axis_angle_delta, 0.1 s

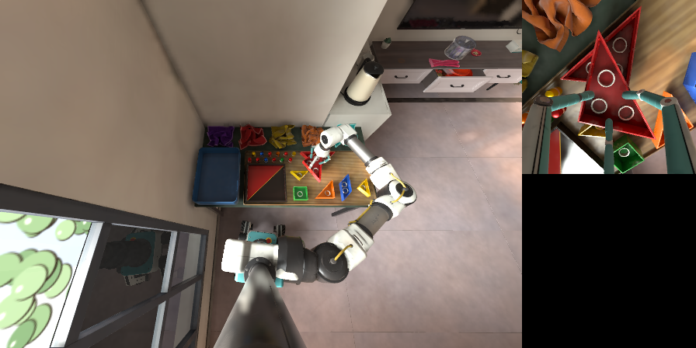R 579 -278 819, 0 0 -100, -89 -46 0, 61, tips 0 -38 199, 31 17 199, -32 19 199. Base. Camera 77 -4 1831, 36 5 -93, 11 -99 -1

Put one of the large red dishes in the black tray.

position: -2.1 8.5 0.1; rotation: 0.00 0.00 1.00 28.5; gripper: 12.5; thumb: 0.0 -2.3 0.1; index: 3.7 2.4 -0.1; middle: -2.8 1.3 0.1
base: 0.0 0.0 0.0
